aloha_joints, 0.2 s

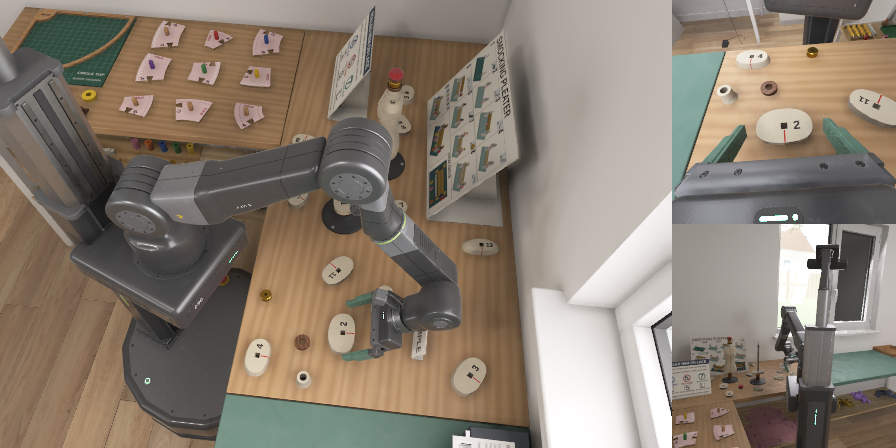R joints -18 70 72 -5 86 -4, 477 47 35, -68 -30 -67, -41 91 0, 110. Torso joints 502. Base. Camera 634 -337 1096, -25 48 -84, 88 47 1
[-0.310, 1.222, 1.251, -0.079, 1.501, -0.067, 1.00, 0.502, 0.000, 0.000, 0.000]

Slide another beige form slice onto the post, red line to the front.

[-0.310, 1.225, 1.253, -0.079, 1.498, -0.067, 1.00, 0.502, 0.000, 0.000, 0.000]
